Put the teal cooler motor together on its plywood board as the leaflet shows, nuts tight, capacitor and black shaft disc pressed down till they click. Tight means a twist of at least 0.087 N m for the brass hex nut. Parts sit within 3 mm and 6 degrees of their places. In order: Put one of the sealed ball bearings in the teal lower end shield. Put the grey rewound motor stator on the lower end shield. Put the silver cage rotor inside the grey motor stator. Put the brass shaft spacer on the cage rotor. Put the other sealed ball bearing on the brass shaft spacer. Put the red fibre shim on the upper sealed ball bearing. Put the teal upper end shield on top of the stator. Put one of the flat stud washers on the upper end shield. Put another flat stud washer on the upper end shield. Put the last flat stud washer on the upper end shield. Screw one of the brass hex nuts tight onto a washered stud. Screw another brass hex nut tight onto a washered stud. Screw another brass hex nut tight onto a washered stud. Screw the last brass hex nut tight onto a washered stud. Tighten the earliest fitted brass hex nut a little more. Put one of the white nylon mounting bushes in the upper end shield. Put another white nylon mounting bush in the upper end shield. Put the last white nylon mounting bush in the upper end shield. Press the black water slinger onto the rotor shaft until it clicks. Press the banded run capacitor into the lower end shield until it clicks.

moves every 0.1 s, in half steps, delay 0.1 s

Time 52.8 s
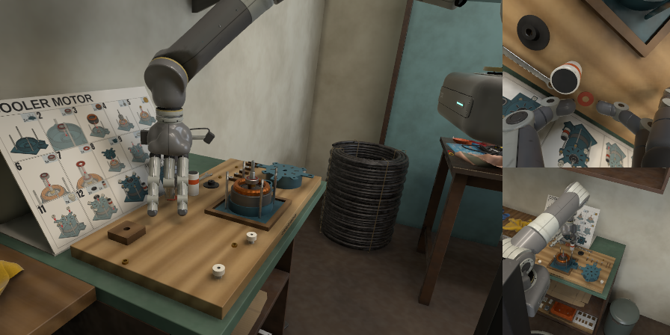C520 R457589433500600500514499401031t500471658i530624657m500526660r470625657e534456435

R500514500
hold
R500502500
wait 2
Rt500505500m500495500
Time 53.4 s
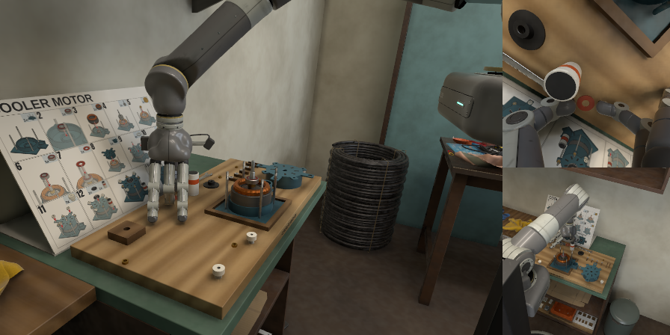C520 R457591433500600500514500401031t500471658i530624657m500526660r470625657e533458435

hold
Rm500495500
Rt500504500m500495500
Rm500495500
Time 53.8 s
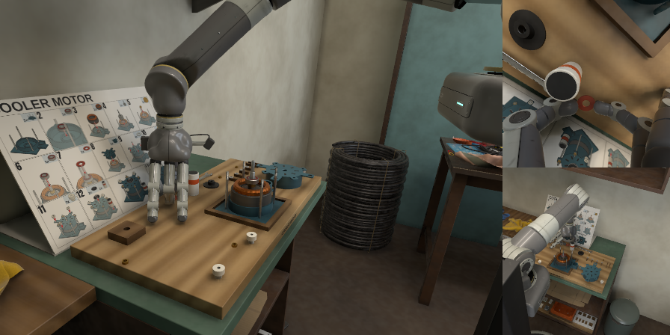C520 R457591433500600500514500401022t500475658i530624657m500521660r470625657e533458435

Rt500503500m500495500
Rt500499499m500499499
Rt500501498i500498502m500496497r500496503
R502498499t500502498i500493506r500493506
R502488499t500503499i500491508m500495498r500493506
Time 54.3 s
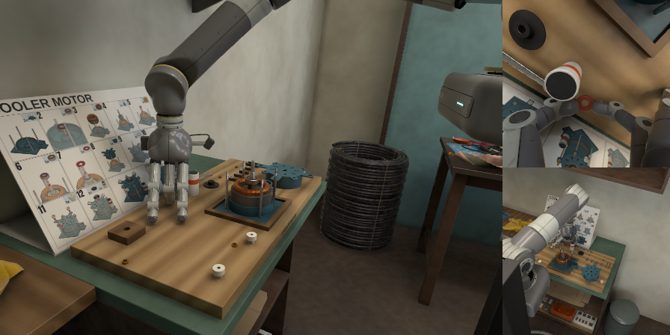C520 R457591433500600500514500401020t500475658i530624658m500519660r470624658e533458435

R502470499i500491507r500492506
R504448499500504500500i500493505r500492506
R518426497500510500500i500496503r500492506e527442507
R540408494499514498500r500492505
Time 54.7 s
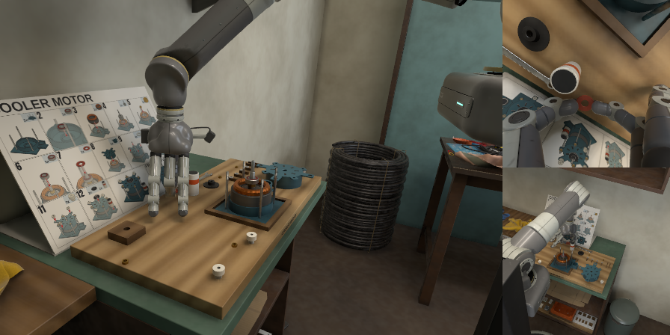C520 R458585433500600500513500401020t500475658i530611668m500519660r470614665e535453435

R562406490499518498500r500493505
R580414485499520498500
R595430481499522498500i500501499r500496502
R603444483499522498500r500499500
